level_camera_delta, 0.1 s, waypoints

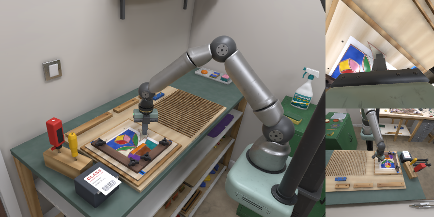R -28 711 961, 0 100 0, 99 0 16, 0. Base. Camera 762, 4 51 86, 100 -8 0

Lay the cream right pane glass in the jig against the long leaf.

R500505480500501500500 B500500500
